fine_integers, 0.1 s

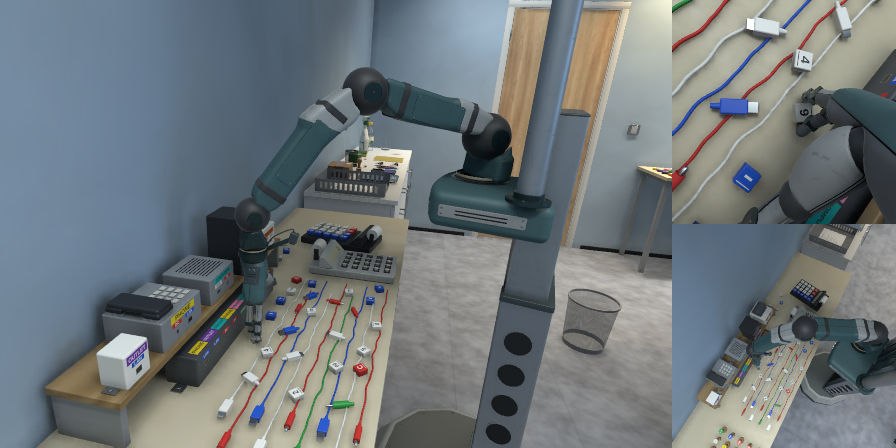R 461 363 856, 16 -58 -80, -21 77 -60, 96, tips 20 -13 123, 26 140 101, 4 113 124. Base. Camera -61 1110 1373, 40 -86 -32, -90 -43 5
46108,36323,85596,-3916,28745,-9628,9600,1998,-1271,12293,2622,13992,10134,400,11323,12432,0,0,0

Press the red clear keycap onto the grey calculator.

43471,36101,85605,1773,30098,-10076,9600,2000,-1299,12308,2607,14050,10099,412,11341,12425,0,0,0
